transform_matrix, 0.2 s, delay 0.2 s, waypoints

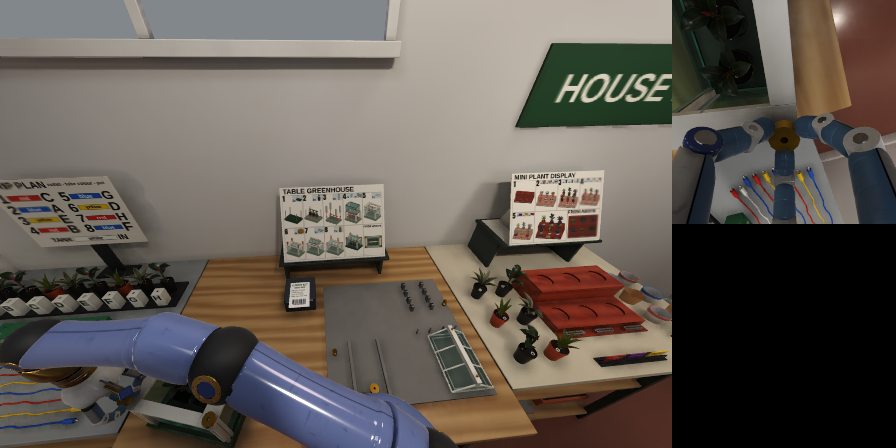R 256 606 185, 1 1 -100, -62 78 0, 21, tips 0 -18 146, 17 9 146, -16 10 146. Base. Camera 27 143 805, 81 -8 -58, -9 -100 0
matrix: -0.783 -0.621 0.007 0.256 -0.621 0.783 0.007 0.606 -0.010 0.001 -1.000 0.185; gripper: 0.021; thumb: 0.000 -0.018 0.146; index: 0.017 0.009 0.146; middle: -0.016 0.010 0.146
base: 0.000 0.000 0.000

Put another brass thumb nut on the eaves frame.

matrix: -0.984 0.180 0.005 0.257 0.180 0.984 0.001 0.607 -0.005 0.002 -1.000 0.186; gripper: 0.006; thumb: -0.001 -0.010 0.143; index: 0.005 0.005 0.141; middle: -0.004 0.001 0.139
